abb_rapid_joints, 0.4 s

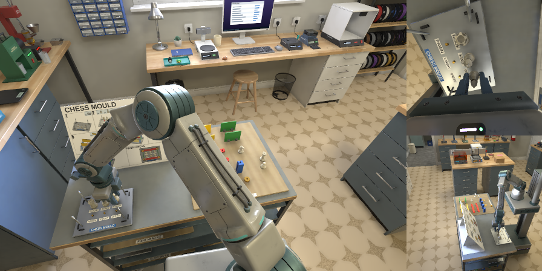R joints -29 50 29 95 -34 44 -9, 417 414 44, 0 0 -100, 99 -11 0, 24. Torso joints 593. Base. Camera 4 138 747, 70 -10 -71, -15 -99 0
MoveAbsJ [-28.8,50.3,29.4,95.4,-33.6,43.5,-9.3], vmax, fine, tool0;
g_MoveTo 23.6;
Set_torso [593.2];
Set_base [0.0,0.0,0.0];

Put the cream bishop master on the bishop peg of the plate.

MoveAbsJ [-29.0,51.6,29.0,95.4,-33.9,42.5,-9.2], vmax, fine, tool0;
g_MoveTo 0.2;
